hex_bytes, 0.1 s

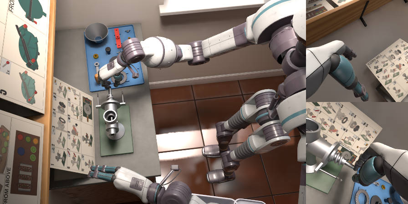R -190 1189 680, 0 100 0, -99 0 -12, 12, tips 21 42 154, 30 74 155, 6 74 155. L -142 1009 203, -62 77 17, 74 64 -20, 119, tips 21 14 152, 30 -130 154, 6 -130 154. Base. Camera 2225, 0 90 44, 100 0 0

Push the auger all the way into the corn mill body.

81A7FC7FD800800800E5E800800800800800800800800800800800800800800800000800800800800800800800800800800800800
